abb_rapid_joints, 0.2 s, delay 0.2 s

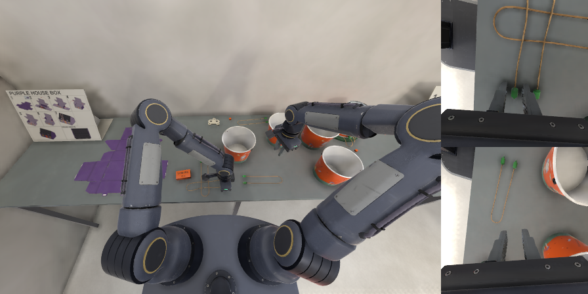R joints 19 26 18 105 -35 55 88, 442 -266 191, 0 0 -100, 93 37 0, 25. L joints -9 68 27 111 -77 44 13, 346 -20 12, 0 0 -100, 99 11 0, 25. Torso joints 574. Base. Head 0 54. Camera 46 -1 777, 58 0 -81, 0 -100 0
T_ROB_R: MoveAbsJ [18.8,25.8,18.4,105.0,-34.9,55.2,88.0], vmax, fine, tool0;
T_ROB_R: g_MoveTo 24.7;
T_ROB_L: MoveAbsJ [-8.9,68.4,26.6,110.6,-77.2,44.5,13.2], vmax, fine, tool0;
T_ROB_L: g_MoveTo 24.7;
Set_torso [573.6];
Set_base [0.0,0.0,0.0];
Set_head [-0.1,54.4];

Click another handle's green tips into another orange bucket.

T_ROB_L: MoveAbsJ [-8.9,68.4,26.7,110.4,-77.0,44.6,13.0], vmax, fine, tool0;
T_ROB_L: g_MoveTo 0.0;
Set_head [0.0,54.4];
